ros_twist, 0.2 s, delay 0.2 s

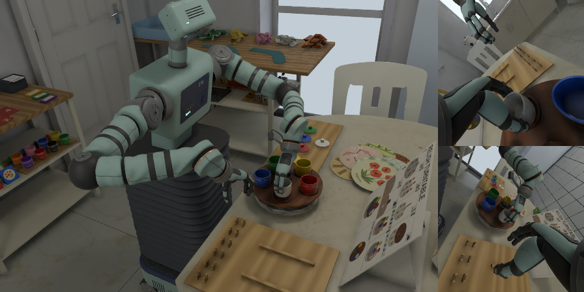R 420 -287 941, 0 0 -100, 51 86 0, 52, tips 13 7 105, 20 72 105, 5 72 105. L 482 -95 857, 1 0 -100, -12 99 0, 48, tips 12 -3 105, 20 -63 106, 6 -64 105. Base. Camera 819 -1021 1637, -44 72 -53, 87 48 -7

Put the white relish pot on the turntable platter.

right_twist: {linear: {x: 0.000, y: 0.000, z: 0.000}, angular: {x: 0.00, y: 0.00, z: 0.00}}
right_gripper: {position: 0.052}
right_thumb: {thumb_x: 0.000, thumb_y: 0.000, thumb_z: 0.000}
right_index: {index_x: 0.000, index_y: 0.000, index_z: 0.000}
right_middle: {middle_x: 0.000, middle_y: 0.000, middle_z: 0.000}
left_twist: {linear: {x: 0.000, y: -0.023, z: -0.022}, angular: {x: 0.00, y: 0.00, z: 0.00}}
left_gripper: {position: 0.033}
left_thumb: {thumb_x: 0.000, thumb_y: 0.000, thumb_z: 0.000}
left_index: {index_x: 0.000, index_y: 0.000, index_z: 0.000}
left_middle: {middle_x: 0.000, middle_y: 0.000, middle_z: 0.000}
cmd_vel: {linear: {x: 0.000, y: 0.000}, angular: {z: 0.00}}
